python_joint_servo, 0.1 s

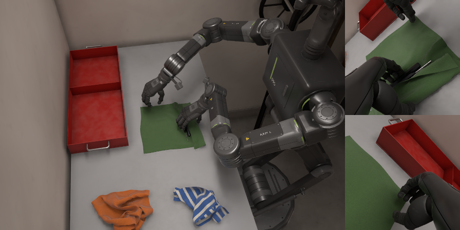R joints 49 50 -60 102 42 -62 40, 518 -232 57, 0 0 -100, 99 17 0, 28, tips 15 25 124, 21 68 125, 4 68 126, -12 69 121, -28 70 110. L joints 67 -1 -99 96 32 -90 99, 370 -123 21, -6 1 -100, -100 5 6, 65, tips 15 -11 124, 21 -91 126, 4 -90 125, -13 -86 122, -28 -86 109. Torso joints 359. Base. Camera 622 759 1234, -12 -61 -79, -98 18 0
right.servo_j([0.864, 0.870, -1.041, 1.776, 0.739, -1.089, 0.699])
right.gripper.move(0.028)
right.move_thumb(0.015, 0.025, 0.124)
right.move_index(0.021, 0.068, 0.125)
right.move_middle(0.004, 0.068, 0.126)
right.move_ring(-0.012, 0.069, 0.121)
right.move_little(-0.028, 0.070, 0.110)
left.servo_j([1.164, -0.020, -1.719, 1.675, 0.558, -1.570, 1.721])
left.gripper.move(0.065)
left.move_thumb(0.015, -0.011, 0.124)
left.move_index(0.021, -0.091, 0.126)
left.move_middle(0.004, -0.090, 0.125)
left.move_ring(-0.013, -0.086, 0.122)
left.move_little(-0.028, -0.086, 0.109)
torso.move(0.359)
base.move(0.000, 0.000, 0.000)

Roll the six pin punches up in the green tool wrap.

right.move_middle(0.004, 0.069, 0.125)
right.move_ring(-0.013, 0.068, 0.122)
right.move_little(-0.028, 0.070, 0.109)
left.servo_j([1.164, -0.011, -1.684, 1.650, 0.622, -1.548, 1.677])
left.gripper.move(0.048)
left.move_thumb(0.015, -0.015, 0.124)
left.move_index(0.021, -0.087, 0.126)
left.move_middle(0.004, -0.086, 0.125)
left.move_ring(-0.012, -0.086, 0.122)
